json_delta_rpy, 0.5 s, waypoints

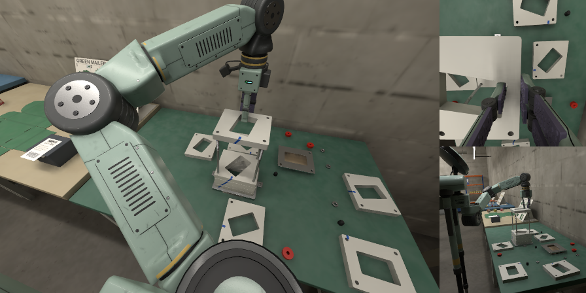R 664 63 285, 0 0 -100, 100 -1 0, 20. Base. Camera 234 23 571, 67 20 -71, 28 -96 0

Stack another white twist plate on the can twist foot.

{"arm": {"position": {"x": -0.7, "y": -0.5, "z": -10.7}, "rotation": {"roll": -0.1, "pitch": 0.5, "yaw": 0.5}, "grip": 0.00}, "base": {"forward": -0.1, "left": 0.0, "turn_left": 0.0}}
